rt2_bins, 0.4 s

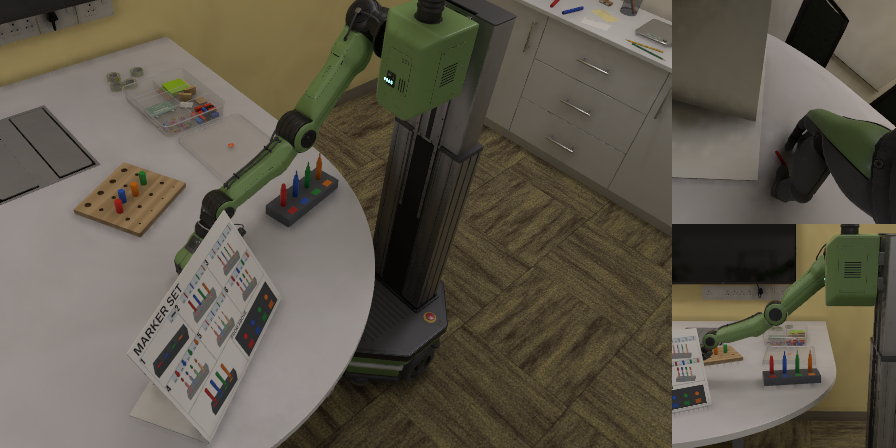R 685 -103 0, 0 0 -100, 99 11 0, 14, tips 17 26 106, 17 68 108, 7 43 74, -10 40 66. Base. Camera 1163 834 1247, -52 -49 -70, -74 66 8

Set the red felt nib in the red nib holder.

0 127 130 125 128 128 128 218 128 128 128 128 128 128 128 128 128 128 128 128 128 128 128
